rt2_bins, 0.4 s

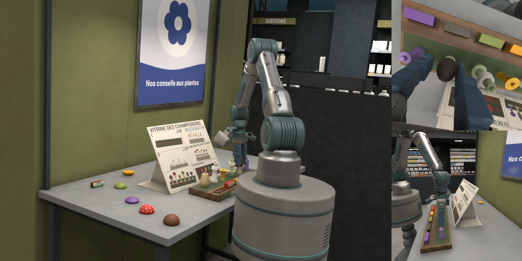R 345 -425 81, -7 1 -100, 12 99 0, 49. Base. Camera -337 1403 569, 44 -88 -17, -89 -46 7

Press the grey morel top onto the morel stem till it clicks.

0 128 130 138 128 129 128 78 128 128 128
